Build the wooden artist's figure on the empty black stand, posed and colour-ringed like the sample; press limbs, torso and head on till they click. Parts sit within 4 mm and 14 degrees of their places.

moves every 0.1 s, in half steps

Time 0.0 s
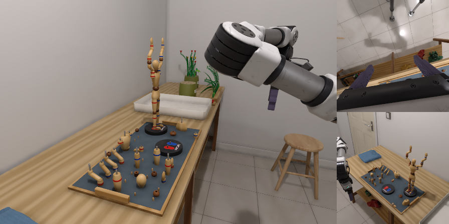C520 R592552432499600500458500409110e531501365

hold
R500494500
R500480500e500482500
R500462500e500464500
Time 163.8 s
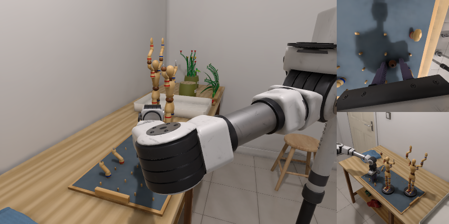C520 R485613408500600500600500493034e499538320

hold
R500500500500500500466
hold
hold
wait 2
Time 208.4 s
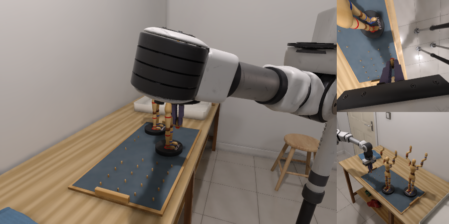C520 R507562417501600503595500468009e498505324

R528370509503500497500
R525370515
R519370523504500499500
R513370531
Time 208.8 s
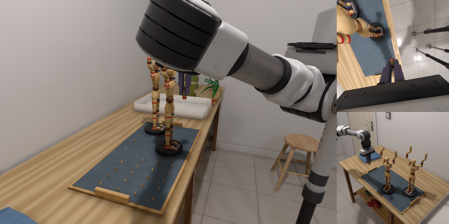C520 R512536420502600506595500468009e501493326

R501372539
R491374548501498498500
R477380557503498497500
R464386561
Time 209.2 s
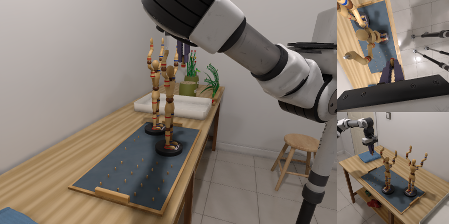C520 R510511430503600508595500468009e502481337

R450396565502500499500
R440410566
R438436560
R445464547
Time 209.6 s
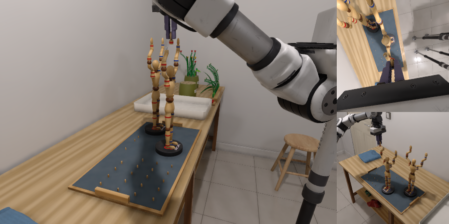C520 R500495441503600508595499468009e503474353

R464498527
R483520511
R495522504
hold
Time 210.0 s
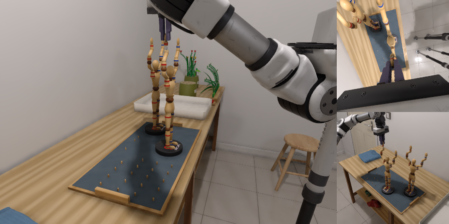C520 R496497444503600508595500468009e502475356

hold
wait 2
R501500502
R504502505498500501500
R504504507
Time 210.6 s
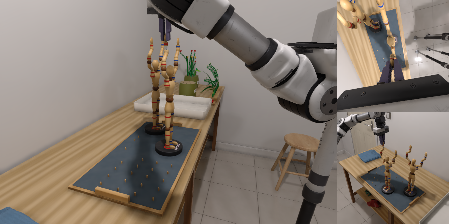C520 R496497445503600508595500469009e502475357

R504508505
R502512501
R500512500
R500512500
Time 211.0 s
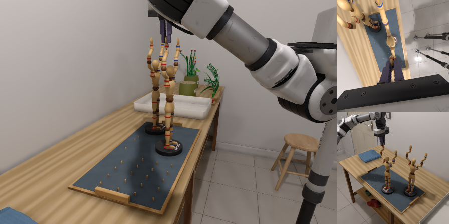C520 R496499445503600508595500469009e501476357

R501512502
R500512500
R500512500
R500516500
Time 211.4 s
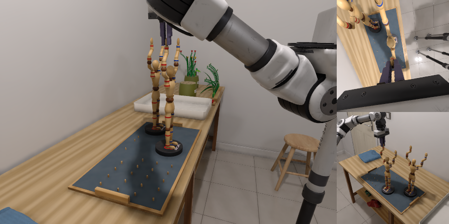C520 R496501445502600508595500469009e501476356

R500520500
R498502501
hold
R499500502
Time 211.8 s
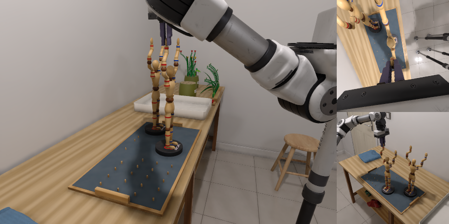C520 R496501446503600508595500469009e501476357

hold
hold
hold
R500500500500500500511
hold
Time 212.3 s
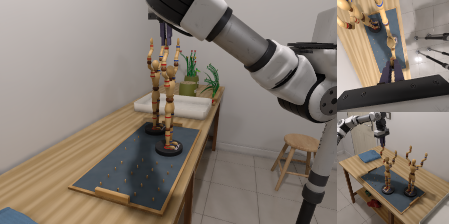C520 R496501446502600508595500469009e501476357

hold
hold
hold
hold
R500498500
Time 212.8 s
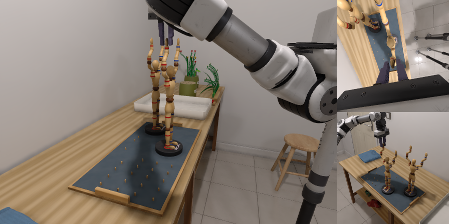C520 R496501446502600508595500469020e501476357

R500486500
R500470500
R500456500
R502450499500500500507
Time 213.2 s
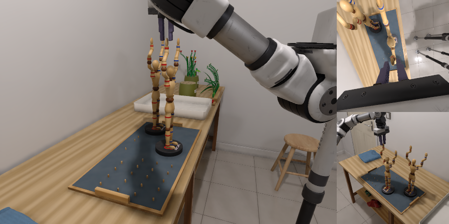C520 R496496446503600508595500468020e502474358

R521458492e501496512
R543474483500500500540e494508500
R569498473
R588516468
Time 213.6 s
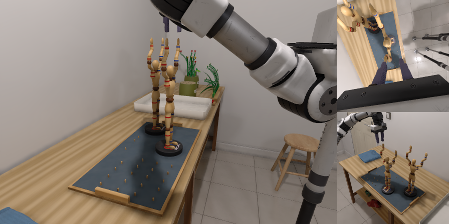C520 R504490443503600508595500468041e502474357

R601538466
R599550467
R579548472
R558534479e493516490
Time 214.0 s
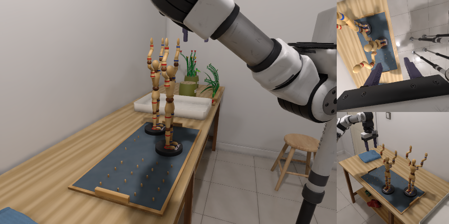C520 R523499436502600508595500468060e502475350

R534518488e490516501
Re493510504
hold
hold
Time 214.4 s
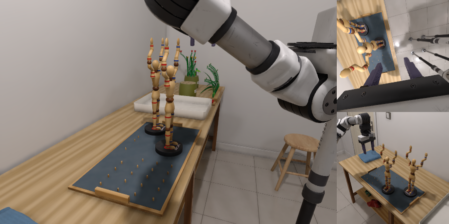C520 R527501435503600508595500468060e501477349

hold
hold
hold
hold
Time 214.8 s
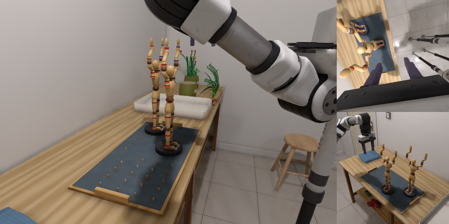C520 R527501435503600508595500468060e501477349

hold
hold
hold
hold
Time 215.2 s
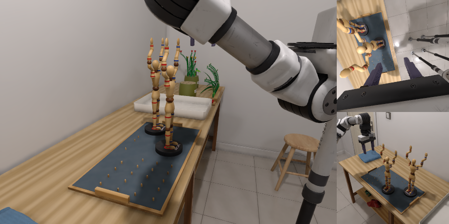C520 R527501435503600508595500468060e501477349

done
